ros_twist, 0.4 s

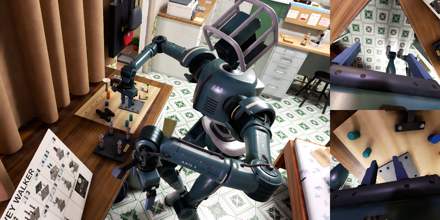R 366 -349 93, 1 0 -100, 57 -82 0, 36. L 496 310 292, 0 0 -100, 0 -100 0, 110. Base. Camera 672 685 930, -37 -69 -62, -92 37 15

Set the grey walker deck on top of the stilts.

right_twist: {linear: {x: -0.119, y: -0.156, z: -0.069}, angular: {x: 0.00, y: 0.01, z: 0.25}}
right_gripper: {position: 0.036}
left_twist: {linear: {x: 0.000, y: 0.000, z: 0.000}, angular: {x: 0.00, y: 0.00, z: 0.00}}
left_gripper: {position: 0.110}
cmd_vel: {linear: {x: 0.000, y: 0.000}, angular: {z: 0.000}}
